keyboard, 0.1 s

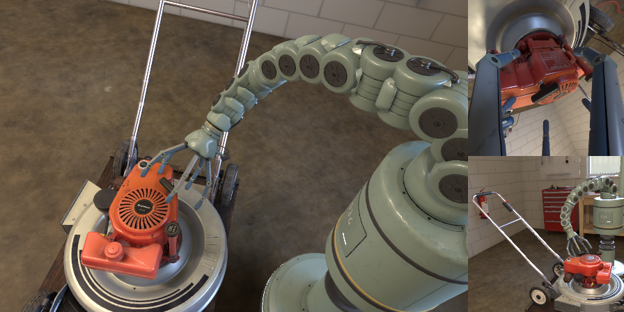R -82 849 575, -51 71 -49, -49 -71 -52, 172, tips 0 -92 191, 91 -30 190, 55 75 191, -54 75 191, -73 -24 190. Camera 1512, 10 76 64, 99 -12 0

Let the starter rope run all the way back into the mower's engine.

> d1 r3 w2 z10 middle 0 0 1 little -2 -1 -1
